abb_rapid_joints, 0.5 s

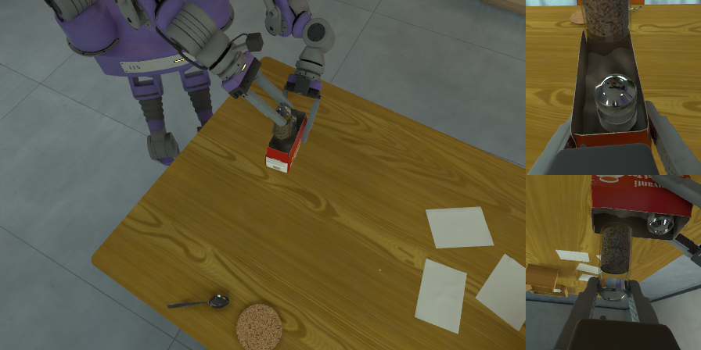R joints -37 19 109 19 39 148, 486 277 1004, 41 62 -66, -83 55 0, 32. L joints 36 23 147 58 70 -83, 444 308 860, 66 -45 -60, -56 -83 0, 65. Torso joints 285. Camera 942 143 1608, -47 9 -88, 22 98 -2
T_ROB_R: MoveAbsJ [-36.5,19.2,108.8,18.6,39.4,148.3], vmax, fine, tool0;
T_ROB_R: g_MoveTo 32.5;
T_ROB_L: MoveAbsJ [35.6,23.4,146.8,57.8,70.1,-83.0], vmax, fine, tool0;
T_ROB_L: g_MoveTo 64.5;
Set_torso [285.4];

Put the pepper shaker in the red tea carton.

T_ROB_R: MoveAbsJ [-35.4,22.1,112.8,21.6,41.5,147.9], vmax, fine, tool0;
T_ROB_R: g_MoveTo 26.6;
T_ROB_L: MoveAbsJ [35.7,23.3,146.8,58.0,70.1,-83.1], vmax, fine, tool0;
T_ROB_L: g_MoveTo 58.8;
